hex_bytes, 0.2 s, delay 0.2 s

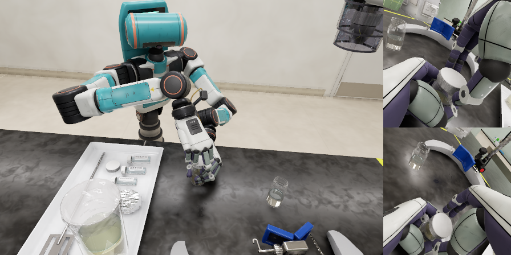R 40 470 489, 0 100 0, 53 0 -85, 52, tips 15 15 122, 23 81 123, 6 81 123, -9 31 78, -18 32 70. L 33 521 477, -58 42 -70, -77 0 64, 14, tips 16 -29 119, 24 -59 121, 6 -58 121, -8 -29 63, -17 -31 56. Camera 557, 3 58 81, 100 -4 0

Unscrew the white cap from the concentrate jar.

80780280180080080071F800800800800800800800800800800800800800800800800800800800800800FFF7F7808817800800800800800800800800800800800800
